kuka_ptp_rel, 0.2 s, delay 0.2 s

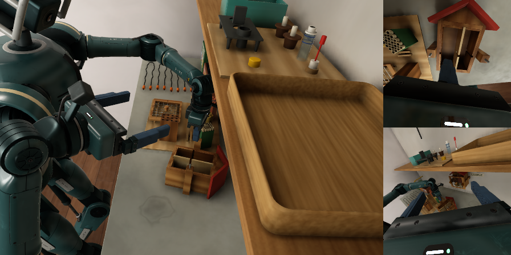R joints 22 56 49 128 -74 84 6, 341 -332 505, 78 62 -13, 61 -79 -7, 110. L joints 90 12 -92 72 -89 89 37, 522 20 168, 0 0 -100, -41 -91 0, 0. Torso joints 407. Base. Camera 352 -792 822, 14 79 -60, 99 -10 11

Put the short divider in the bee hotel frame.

L: PTP_REL {A1 -0.35, A2 6.04, A3 -0.15, A4 2.60, A5 -0.43, A6 -0.31, A7 -11.39}
L: GRIP(26.0)
